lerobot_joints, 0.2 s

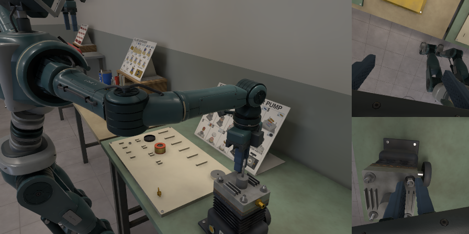R joints 63 82 -62 73 -94 90 68, 398 -605 206, 0 0 -100, 98 21 0, 17. L joints 20 136 2 105 139 -100 12, 283 396 512, 0 0 -100, 0 -100 0, 110. Torso joints 433. Base. Camera -95 -960 605, 55 73 -40, 80 -60 0
{"right_j1.pos": 62.8, "right_j2.pos": 82.2, "right_j3.pos": -61.8, "right_j4.pos": 73.2, "right_j5.pos": -93.7, "right_j6.pos": 90.4, "right_j7.pos": 68.2, "right_grip.pos": 16, "left_j1.pos": 19.7, "left_j2.pos": 136.1, "left_j3.pos": 2.3, "left_j4.pos": 104.7, "left_j5.pos": 139.5, "left_j6.pos": -100.1, "left_j7.pos": 12.0, "left_grip.pos": 100, "t1.pos": 432.7, "forward.pos": 0.0, "left.pos": 0.0, "turn_left.pos": 0.0}

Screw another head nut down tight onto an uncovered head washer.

{"right_j1.pos": 62.2, "right_j2.pos": 82.5, "right_j3.pos": -61.2, "right_j4.pos": 73.7, "right_j5.pos": -93.7, "right_j6.pos": 90.1, "right_j7.pos": 39.6, "right_grip.pos": 16, "left_j1.pos": 19.7, "left_j2.pos": 136.1, "left_j3.pos": 2.3, "left_j4.pos": 104.7, "left_j5.pos": 139.5, "left_j6.pos": -100.2, "left_j7.pos": 12.0, "left_grip.pos": 100, "t1.pos": 432.6, "forward.pos": -0.1, "left.pos": -0.2, "turn_left.pos": 0.0}
